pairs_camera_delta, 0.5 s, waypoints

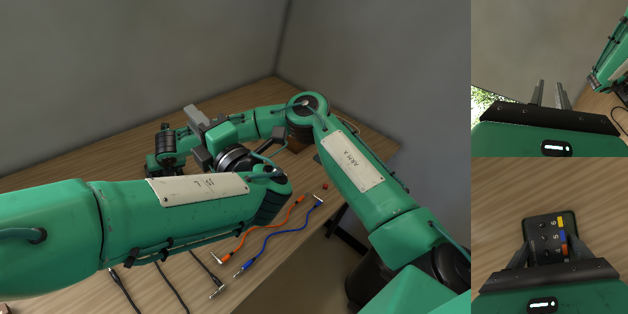R -238 47 969, -28 36 89, 91 -20 37, 84. L -80 -73 545, -57 -62 53, 6 62 78, 24. Camera 735, 12 -74 -67

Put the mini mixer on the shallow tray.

R: position x=+3 y=-4 z=-9 rotation rx=+0.0 ry=+0.1 rz=-0.1 grip=+1 | L: position x=+0 y=+0 z=+0
